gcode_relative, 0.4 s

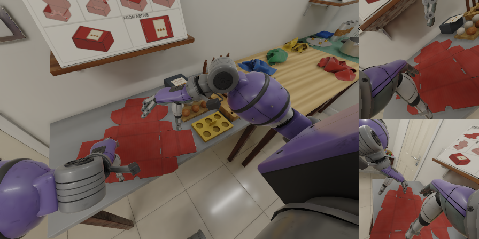R 417 -138 186, 5 31 -95, 71 66 25, 96, tips 15 -12 123, 21 106 124, 4 106 125, -13 107 122. L 417 32 89, 10 -1 -99, -99 14 -10, 96, tips 15 12 123, 21 -106 124, 4 -106 125, -13 -107 122. Base. Head -31 49. Camera 149 -40 519, 55 -34 -76, -52 -85 0

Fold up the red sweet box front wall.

T1 G91 G1 X7.8 Y32.8 Z-9.9 A-4.9 B-0.1 C8.1 S96.0
